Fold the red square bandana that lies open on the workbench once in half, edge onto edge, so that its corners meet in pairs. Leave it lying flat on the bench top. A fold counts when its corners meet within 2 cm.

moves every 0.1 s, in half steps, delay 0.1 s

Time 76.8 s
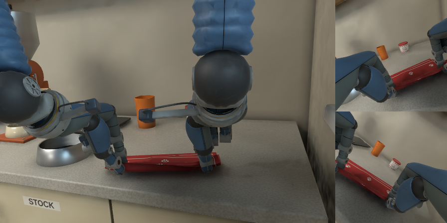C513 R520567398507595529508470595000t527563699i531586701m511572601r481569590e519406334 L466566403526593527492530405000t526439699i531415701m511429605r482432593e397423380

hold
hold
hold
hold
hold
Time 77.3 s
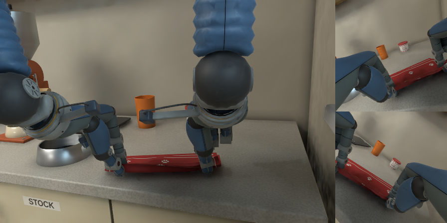C513 R520567398507595529508470595000t527563699i531586701m511572601r481569590e519406334 L466567403526593526492529405000t526439699i531415701m511429605r482432593e397423380

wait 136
R498490504 L498490504
R497482512 L499482512
R499468524 L499470522
R500458532 L498460528
R501448542 L500448538
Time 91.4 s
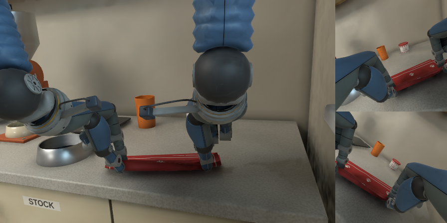C513 R520564401507595529508470595000t527563699i531586701m511572601r481569590e518403334 L466564405526593527492529405000t526439699i531415701m511429605r482432593e395419381

R501442548 L501442544
R501436554 L503438552
R503436556 L503438552
R502436558 L503438556
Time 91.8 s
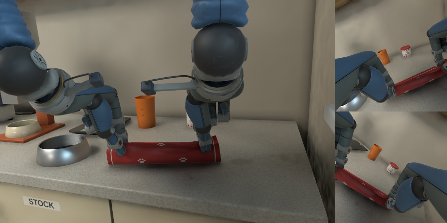C513 R521554410507596529508471595000t527563699i531586701m511572601r481569590e516394332 L467554413526593526492529405000t526439699i531415701m511429605r482432593e391410382

R502440558 L503438556
R501446554 L501446554
R501452550 L501452550
R501462544 L499462544
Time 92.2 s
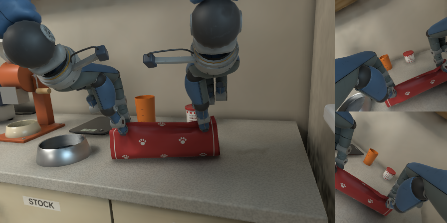C513 R521545420506596528508471595000t527563699i531586701m511572601r481569590e514388330 L468544424526593526492529405000t526439699i531415701m511429605r482432593e387401382

R502468538 L502470536e486496505
R500478528 L500480528
R499484520 L499486520
R497490510 L497490512
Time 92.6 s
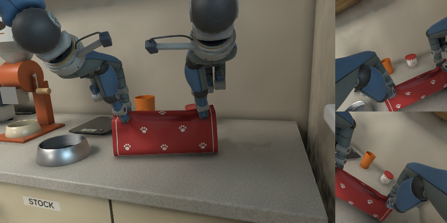C513 R522540427506596528508471595000t527563699i531586701m511572601r481569590e513387330 L468540430526593526492529405000t526439699i531415701m511429605r482432593e384399382

hold
hold
hold
hold
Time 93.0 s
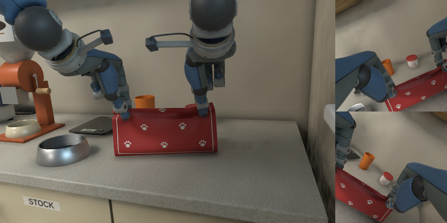C513 R522539428507596529508471595000t527563699i531586701m511572601r481569590e513387330 L468539432526593526492529405000t526439699i531415701m511429605r482432593e384398382

hold
hold
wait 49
R496502494 L496502494
R497508488 L497508488
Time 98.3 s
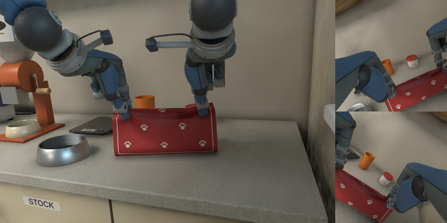C513 R522539428507595529508470595000t527563699i531586701m511572601r481569590e513387330 L468539431526593526492529405000t526439699i531415701m511429605r482432593e384399382

R495516480 L495516480
R495520476 L495522476
R494528468 L496528470
R494534462 L496534462
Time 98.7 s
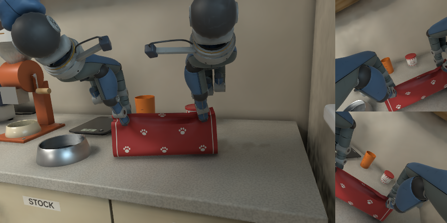C513 R522543424507595529508470595000t527563699i531586701m511572601r481569590e513389331 L468543428526593526492529405000t526439699i531415701m511429605r482432593e386402382

R495544454 L495542454
R495548448 L493548447
R493552445 L493552445
R493552445 L493554443
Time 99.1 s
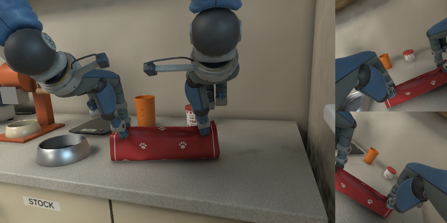C513 R521552416507595530508470595000t527563699i531586701m511572601r481569590e515395332 L467552419526593527492529405000t526439699i531415701m511429605r482432593e390409382

R491554445 L493554445
R493552447 L493552445
R493546451 L493546451
R495538458 L494538460
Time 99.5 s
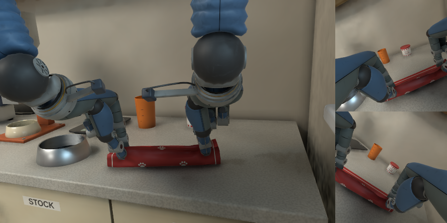C513 R520562406507595530508470595000t527563699i531586701m511572601r481569590e517402334 L467562410526593527492530405000t526439699i531415701m511429605r482432593e394418381

R494528468 L494530470
R495520476 L495522478
L495510486
R496502494
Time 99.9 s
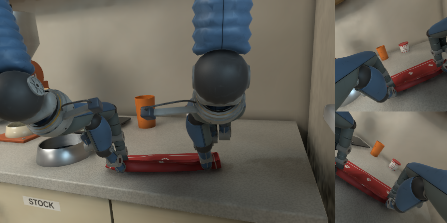C513 R520566402507595530508470595000t527563699i531586701m511572601r481569590e518407335 L466566405526593527492530405000t526439699i531415701m511429605r482432593e397423381

hold
hold
hold
hold
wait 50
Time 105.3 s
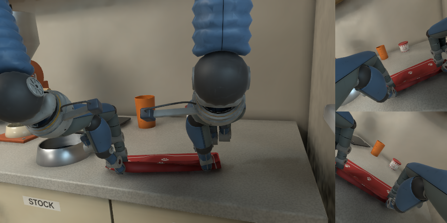C513 R520567402507595529508470595000t527563699i531586701m511572601r481569590e518406335 L466566405526593526492529405000t526439699i531415701m511429605r482432593e397423381

hold
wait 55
R498494498t500510497i501489497m500500502r500500502 Lt500495498i500505498m500500502r500501502
Rt500492499i499508500m500499508r500498508 L498494500t500510500i498488501m500501507r500502506
R498492498t500476499i496525500m500499509r500500511 Lt500525500i496473500m500500510r500503511
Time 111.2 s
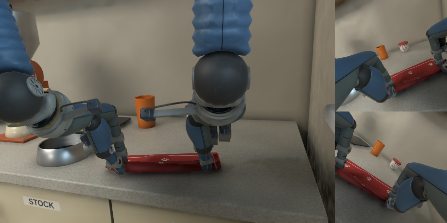C513 R520567402507595529508470595000t527562699i530586701m511572603r481568591e518406335 L466566405526593526492529405000t526439698i530415701m511429607r482433595e397423381

Rt500475499i496529500m500498513r500497513 L498492498t500529500i496471500m499499510r500502510
R498492498t499477500i497521500m500499511r500497509 L496492496t500519499i497480499m499500508r500501507e494506504
R496490496i499511499 L496490494t500510500i499490499m500500503
R497488492t500492500 L496490494t500504500m500501502
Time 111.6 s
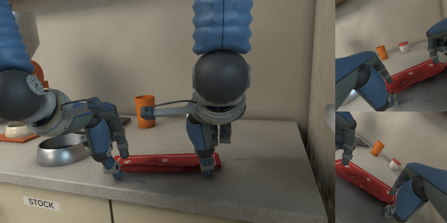C513 R520566402507595529508470595030t526536698i527614701m511569618r482565606e518405334 L466566405526593526492529405033t526467698i527385700m510429619r482436606e396422381

R497484490t500495500 L497486492t500501500
R497478490t500499500 L497478488
R497470488 L497472486
R495460484 L497460484
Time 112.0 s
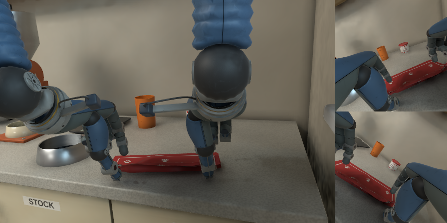C513 R520563400507595529508470595037t526531698i527618700m511570619r482564606e518402334 L466563403526593526492529405037t526469698i527382700m511430620r482436607e396420381

R497448482t500501500 L497450484
R495434480 L495434480
R495422478 L495422480
R495416478 L495414476
